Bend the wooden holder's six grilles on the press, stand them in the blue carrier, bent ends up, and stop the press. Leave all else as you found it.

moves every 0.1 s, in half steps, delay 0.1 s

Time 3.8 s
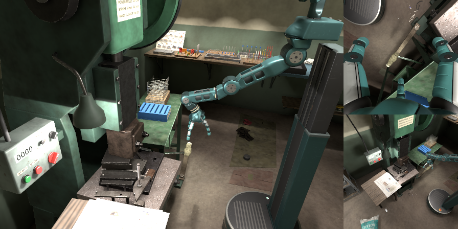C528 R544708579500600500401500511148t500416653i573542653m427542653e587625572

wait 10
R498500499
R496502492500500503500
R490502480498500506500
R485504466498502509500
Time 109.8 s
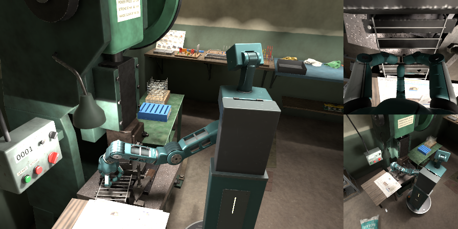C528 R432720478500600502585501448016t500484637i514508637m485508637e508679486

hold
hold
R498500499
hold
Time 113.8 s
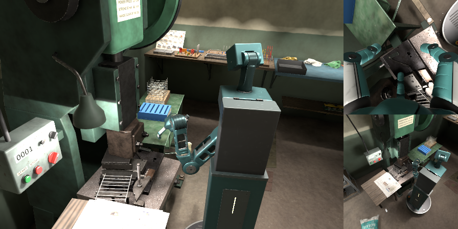C528 R502693551483588544501545411098t500442652i550529652m451528652e533713509

R538580606496528492500
R539582604494526495500
R541582603494524498500
R543584602494524501500
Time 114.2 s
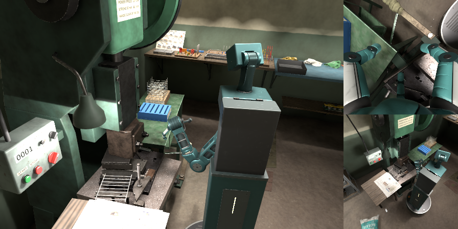C528 R511711574498591542484541410098t500442652i550529652m451528652e546720521

R547584600496522502500
R550586597496520505500
R552588594495520506500
R555588591496518509500
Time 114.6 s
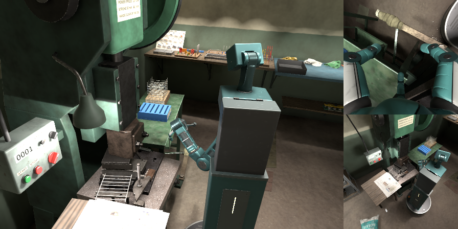C528 R522730595504593537468536413098t500442652i550529652m451528652e557723527

R556590589495518514500
R557590587495518516500
R557592585498516519500
R552592581499516522500
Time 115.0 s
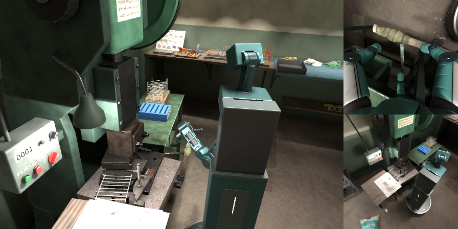C528 R535750614501595532453528417098t500442652i550529652m451528652e564723532

R543590572499516524500
R535584564501514526500
R521564546502510521500
R508538529504506515500
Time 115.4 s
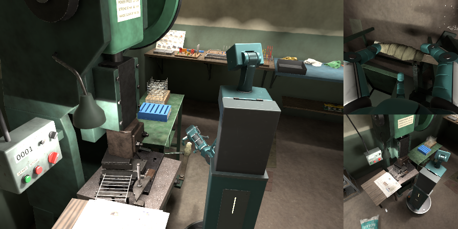C528 R546770630488595530439517423098t500442652i550529652m451528652e569722538

R502516514
R499504504500500503500
hold
hold
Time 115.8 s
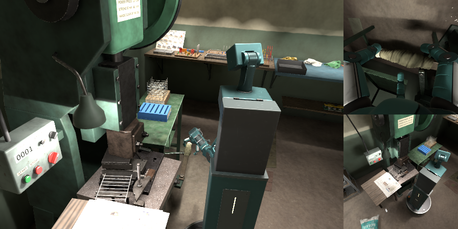C528 R547775633483593532436513425098t500442652i550529652m451528652e570722541

hold
hold
hold
hold
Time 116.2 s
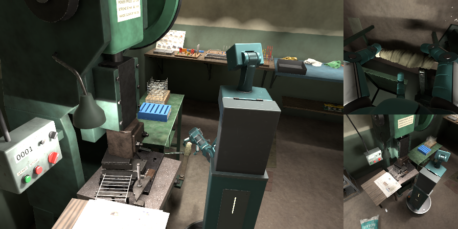C528 R547775634482593531436513425098t500442652i550529652m451528652e570722541

hold
hold
hold
hold
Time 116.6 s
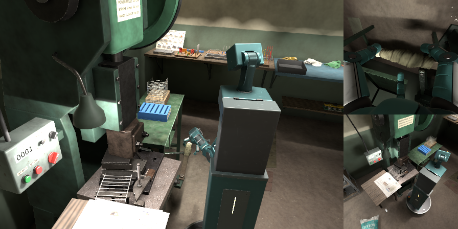C528 R547775634482593532436513425098t500442652i550529652m451528652e570722541

hold
hold
R496516505
R493534512
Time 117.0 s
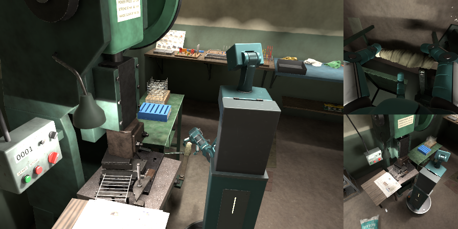C528 R547775634482593532436513425098t500442652i550529652m451528652e570722541

R491552518
R497562520
R520548510
R547526497
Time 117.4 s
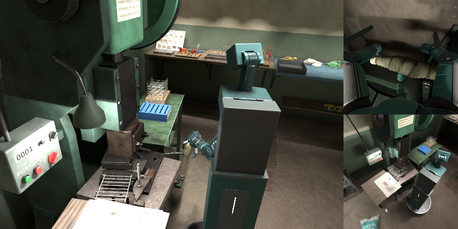C528 R545786637482593531436513424098t500442652i550529652m451528652e568719546

R568512489
R585506483m510494501
R593502479m519489502
R590502480m524486503
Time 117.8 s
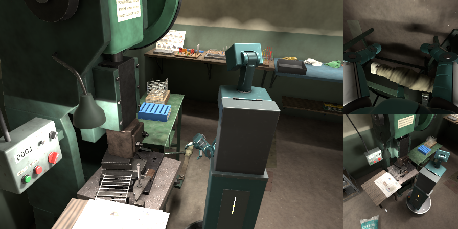C528 R556789637482593532436513424112t500442652i550529652m433539650e573721543

R568500483m529483503
R536500489m534480502
R491502498m538478502
R451500506m541476500
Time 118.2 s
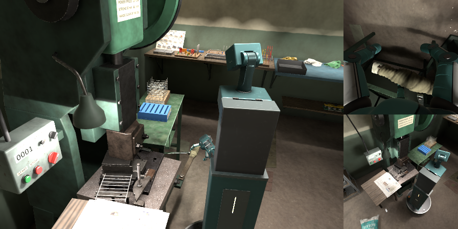C528 R566789635482593532436514425114t500442652i550529652m430540649e577723539

R427500511m541476499
R421496509m539477497
R445472497m534480495
R478446483m528484495
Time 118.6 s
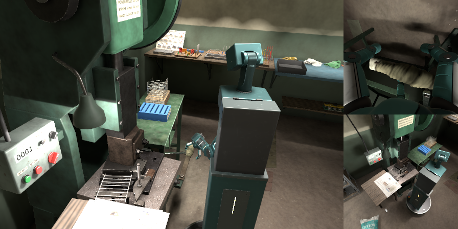C528 R550788638482593532436514425098t500442652i550529652m451528652e570719545

R502434477
R515444474m517490496
R513472480m511494497
Rm488507503
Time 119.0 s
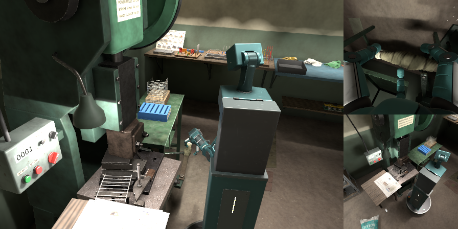C528 R548776634483593532435514425081t500442652i550529652m473516649e570721541

Rm478513504
R497500500m479512503
Rm487508501
hold
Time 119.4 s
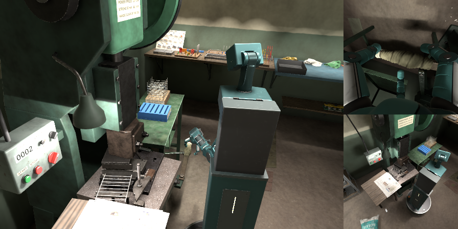C528 R548775633483593531436513425094t500442652i550529652m457525652e570722540

R502500501m497502500
hold
hold
hold
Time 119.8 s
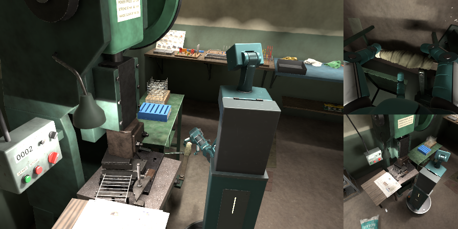C528 R548775633482593531436513425099t500442652i550529652m451529653e570722540

hold
hold
hold
R492482491501496496500t500504500i497498500m503498500
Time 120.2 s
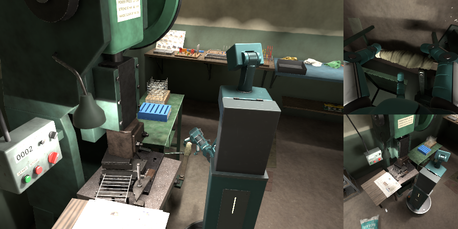C528 R548775633482593532436513425099t500442652i550529652m450529653e570722540

R478460479503492490500t500509500i492495500m508496500
R461436458502488484500t500512500i489494500m510494500
R444416441503484480500t500511497i489494497m510494497
R437406428504482481500t500511492i490494492m510494492
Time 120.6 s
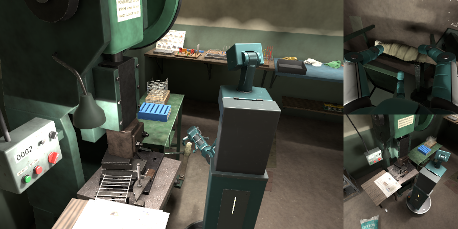C528 R543767629487594532441519421083t500450652i543525652m457525653e569723537

R435406419504480481500t500511488i489494487m510494487
R436406415505478484500t500512487i490494487m510494487
R437408411505478486500t500511492i491495492m510494492
R439410407504478488500i491495497m509495497
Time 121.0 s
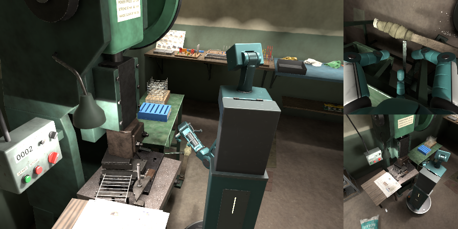C528 R529747612495594535456530415051t500466640i529517640m471517640e564724531

R440412403506478489500i490494499m508495499
R441414401506476492500t500502500i490494500m510494500
R445414399506474495500t500505500i495497500m505497500
R451414396505474496500t500507500i496498500m505497500
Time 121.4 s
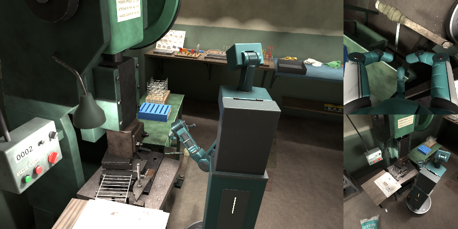C528 R516728591496592539474537411029t500473637i518510637m481511637e556723525

R452416394506472499500
R454418391504470501500t500504500
R458420389505470504500t500504500
R459420387504468505500t500500499m501500499
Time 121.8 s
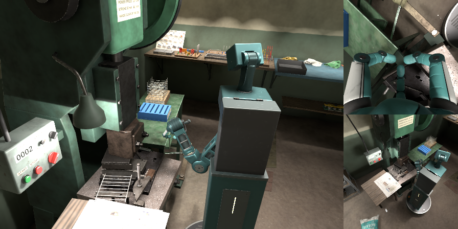C528 R506709569489590542493542409018t500480637i514508637m486508637e546720518

R462422387502468507500t500502498i497498498m503498497
R463424385501466508500t500502500i500500499m500500499
R463424385501464508500i501500500
R461424386502462511500m499501501
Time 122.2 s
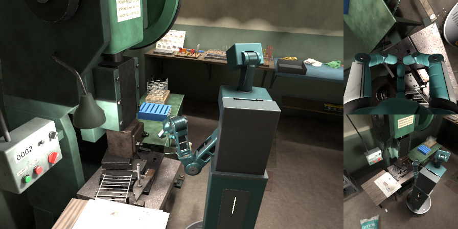C528 R497692544474588541512545411014t500483636i512507635m488507635e533713506

R459428384500460513500
R456434385496454515500
R452442387495450516500
R445454389495448514500
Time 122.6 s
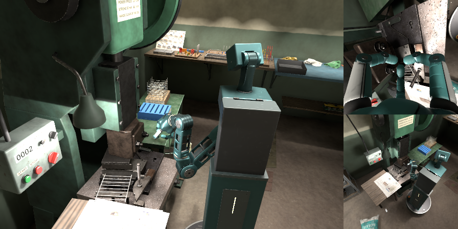C528 R487677519455584530534547419015t500484637i514508636m487508636e524702488

R438470389493448510500
R433492390489452502500
R427510393488458493500
R424528401489466484500
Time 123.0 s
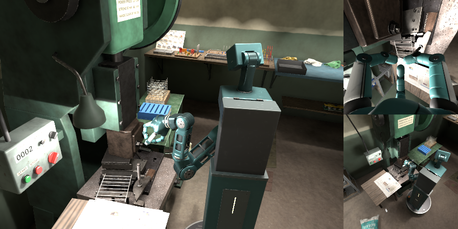C528 R474670494443582506559546434015t500484637i514508636m486508636e522697480

R420542410491474478500
R420552423494482475500
R423558435496488475500
R427566453501492476500
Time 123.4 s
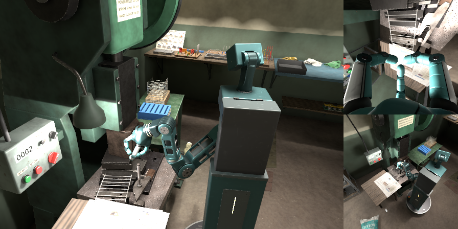C528 R458678473457590491578532446015t500484637i514508636m486508636e519693479

R430570470504494475500
R435578494505498476500
R440586517505502476500
R446592539506504475500
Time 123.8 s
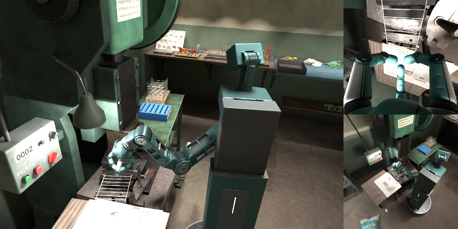C528 R443693466475597492585517451015t500484637i514508636m486508636e515688479

R453594557506504475500
R463590570507504478500
R475584571504504481500
R485566556503504490500
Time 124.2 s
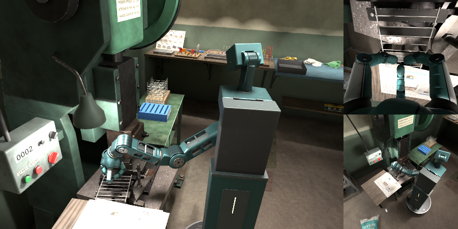C528 R434712476494600497586503449015t500484637i514508636m486508636e510683486

R494546535501502496500
R498532519
R501522508
R500516503
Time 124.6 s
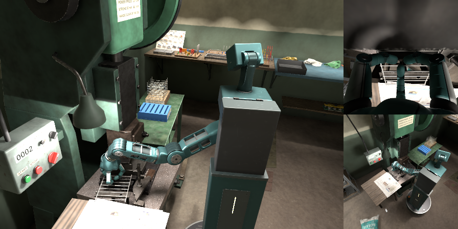C528 R432723484500600498586499448015t500484637i514508636m486508636e509683491

R499510502
hold
R502502501
hold
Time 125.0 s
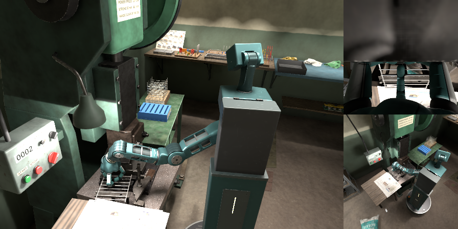C528 R432726485500600498586499448015t500484637i514508636m487508636e509684491

Rm499500501
hold
hold
Rt500501500
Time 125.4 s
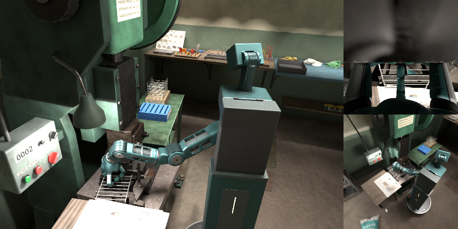C528 R432726485500600498586499448015t500484637i514508636m487508636e510684491

Rt500505500i496498501m504498501
Rt500505500
Rt500505500i496497500
Rt500505500i495497499m504498500
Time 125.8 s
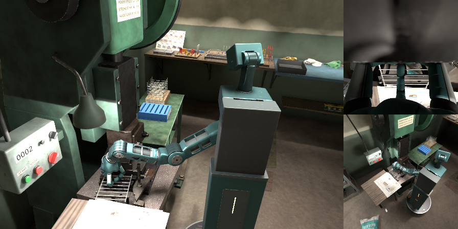C528 R432726485500600498586499448009t500488637i512507637m489506636e510684491

Rt500505500i495497500m504498500
Rt500505500i496497500m501500500
Rt500501499i499499499m502499499
Rt500502497i496498496m505497496
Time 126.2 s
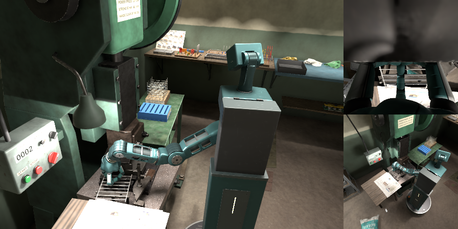C528 R432725485500600498585499448001t500492637i507504638m491505637e509684491

R500498500t500503497
R500492500i495497496m506497496
R500482497
R499474494
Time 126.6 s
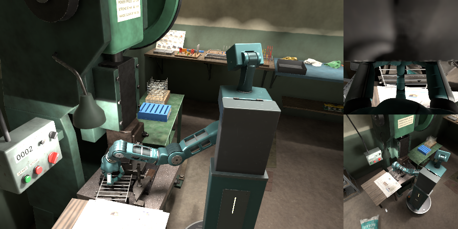C528 R432725485500600498586499448001t500492637i508504637m491505637e509684491

R500468487
R500466480
R500468477
R500474480
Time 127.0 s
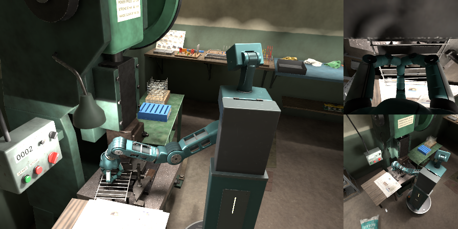C528 R432719482500600498585499448001t500492637i508504637m491505637e508681489

R500484487
R501494496
R501498498
hold
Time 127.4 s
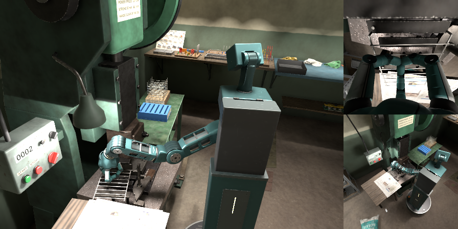C528 R432715479500600498585499448001t500492637i508504637m491505637e507679487

hold
hold
hold
hold
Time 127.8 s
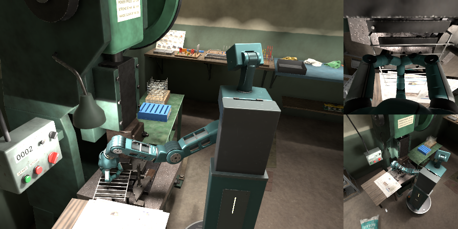C528 R432715479500600498585499448001t500492637i508504637m491505637e508679487

hold
hold
hold
hold
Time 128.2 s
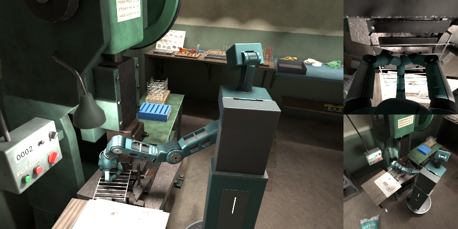C528 R432715479500600498585499448001t500492637i508504637m491505637e508679487

hold
hold
hold
hold
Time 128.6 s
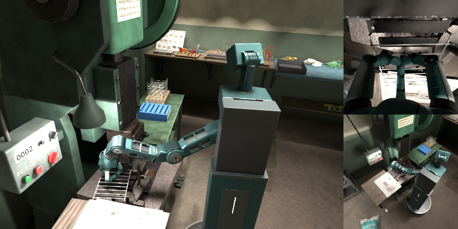C528 R432715479500600498585499448001t500492637i508504637m491505637e508679487

hold
hold
hold
hold
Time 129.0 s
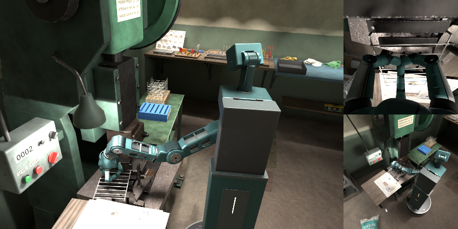C528 R432715479500600498585499448001t500492637i508504637m491505637e508679487

R501490488492502504500
R502478471481504506500
R505462449464506511500
R511446431449506515500
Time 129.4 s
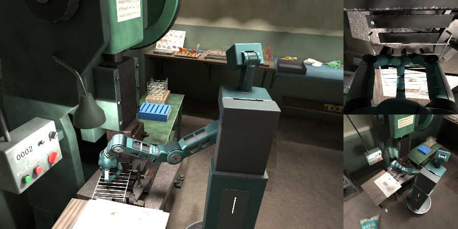C528 R432713476497600491585498447001t500492637i508504637m491505637e508680487

R519436424442508514500
R526430425438508513500
R537428428436508512500
R546426432434508511500
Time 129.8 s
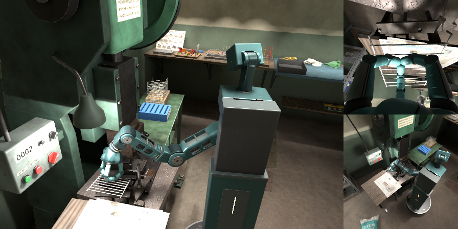C528 R435700459485587453583485446001t500492637i508504637m491505637e510686489

R555426439434506508500
R562426447434506505500
R570430457432506504500
R576436469432506501500
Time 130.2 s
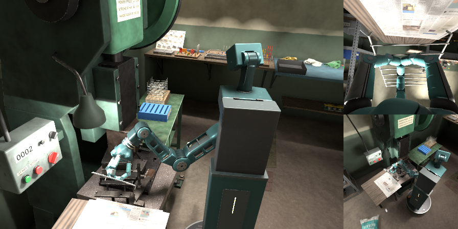C528 R444685446476559423582469451001t500492637i508504637m491505637e517696492

R585442483431504499500
R591446495431504496500
R595452506432504491500
R598454513433502490500
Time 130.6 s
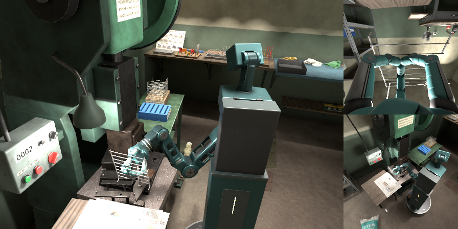C528 R464669440471508405580447471001t500492637i508504637m491505637e530710497

R597456520437500491500
R592460524443498490500
R570470520457498490500
R543482512472498494500
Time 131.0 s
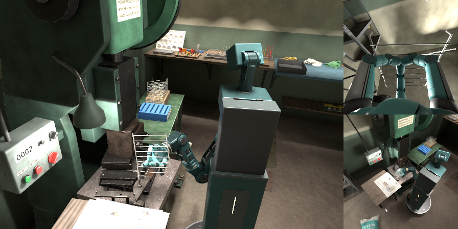C528 R485658444469467411575434499001t500492637i508504637m491505637e549722501

R518492506487498498500t500504497i494496495m507496496
R504498501
Rt500505496i493496494m508495494
R500500500t500506496i492495494m509495494
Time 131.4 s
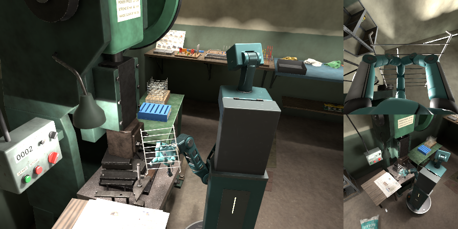C528 R491655445468457416573432508001t500492637i508504637m491505637e555725502

hold
Rt500507495i491495492m510494493
hold
hold
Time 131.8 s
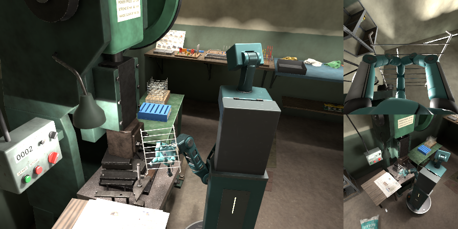C528 R491655445469457415573432508001t500492637i507504637m491505637e555725502

hold
hold
hold
hold
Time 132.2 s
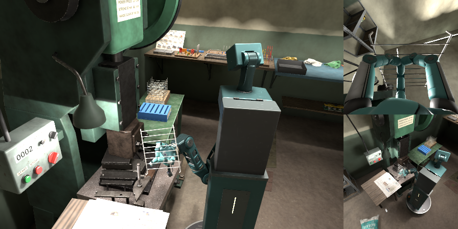C528 R491655445469457415573432508001t500492637i507504637m491505637e555725502

B501500500
B505500500
B510500500
B516500499
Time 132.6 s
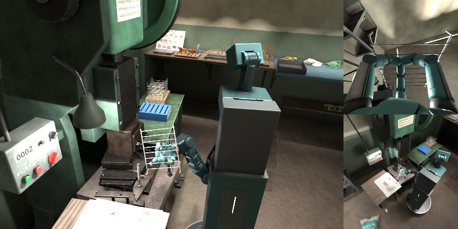C528 R491655446469457415573432508001t500492637i507504637m491505637e555724503

B522500499
B527500499
B531500499
B536500498
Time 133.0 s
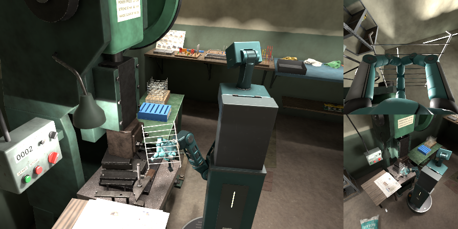C528 R492655455468457416573432507001t500492637i507504637m491505637e556725512

B541500498
B545500498
B549500498
B553500498
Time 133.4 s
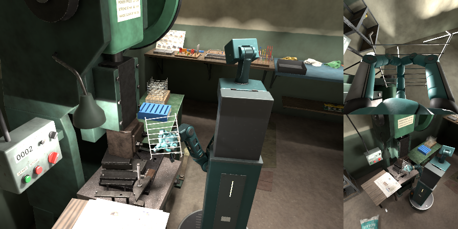C528 R493655473468457416573432507001t500492637i507504637m491505637e558725529

B557500497
B561500497
B564500497
B566500497
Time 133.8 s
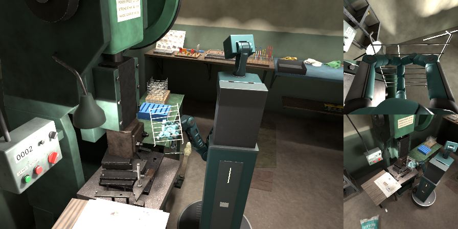C528 R496655498467457416573432507001t500492637i507504637m491505637e561725554

B568500497
B570500497
B571500497
B572499496
